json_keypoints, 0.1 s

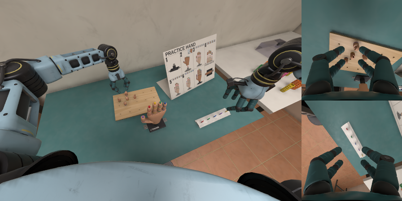R 390 -318 201, 0 0 -100, 100 -4 0, 45, tips 19 -31 131, 19 31 131, -19 31 131, -19 -31 131. L 517 231 82, -14 -11 -98, 61 -79 0, 33, tips 19 25 131, 19 -24 131, -19 -24 131, -19 24 131. Base. Camera 124 7 567, 55 6 -83, 10 -99 0
{"right": {"points": [389.9, -317.9, 321.0, 357.5, -316.6, 201.0, 422.9, -319.4, 201.1], "thumb": [18.8, -30.5, 130.7], "index": [18.6, 31.1, 131.0], "middle": [-18.6, 31.1, 131.2], "ring": [-18.6, -30.8, 131.1]}, "left": {"points": [534.3, 243.2, 200.2, 533.5, 209.7, 82.0, 501.3, 251.4, 82.1], "thumb": [18.6, 24.6, 131.2], "index": [18.6, -24.3, 131.2], "middle": [-18.6, -24.5, 130.9], "ring": [-18.6, 24.5, 131.1]}, "base": [0.0, 0.0, 0.000]}

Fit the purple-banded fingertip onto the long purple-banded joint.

{"right": {"points": [389.9, -318.0, 321.0, 357.5, -316.7, 201.0, 422.9, -319.5, 201.1], "thumb": [18.7, -31.2, 130.5], "index": [18.6, 31.7, 131.2], "middle": [-18.6, 31.7, 131.2], "ring": [-18.6, -31.2, 131.0]}, "left": {"points": [532.1, 241.1, 199.0, 542.8, 208.1, 81.1, 498.1, 236.8, 81.0], "thumb": [18.6, 24.1, 131.3], "index": [18.6, -24.7, 131.2], "middle": [-18.6, -24.1, 131.0], "ring": [-18.6, 24.1, 131.2]}, "base": [0.0, -0.1, 0.000]}
